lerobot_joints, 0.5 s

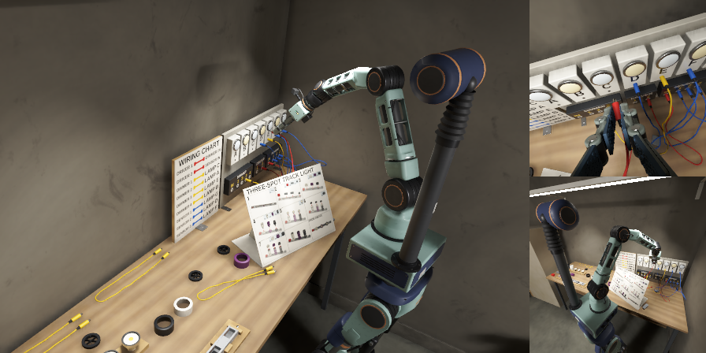R joints 13 25 -9 94 45 35 -64, 676 -138 356, 61 13 -78, 21 -98 0, 11. Torso joints 424. Base. Camera -354 1202 1036, 55 -69 -48, -74 -66 10
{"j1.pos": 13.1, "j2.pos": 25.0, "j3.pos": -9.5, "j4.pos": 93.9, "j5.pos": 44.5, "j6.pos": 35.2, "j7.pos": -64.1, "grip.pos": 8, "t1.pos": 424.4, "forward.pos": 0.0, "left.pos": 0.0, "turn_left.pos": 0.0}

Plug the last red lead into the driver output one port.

{"j1.pos": 21.0, "j2.pos": 35.6, "j3.pos": -1.0, "j4.pos": 97.9, "j5.pos": 59.8, "j6.pos": 24.4, "j7.pos": -84.9, "grip.pos": 0, "t1.pos": 425.2, "forward.pos": 0.1, "left.pos": 0.2, "turn_left.pos": 0.0}
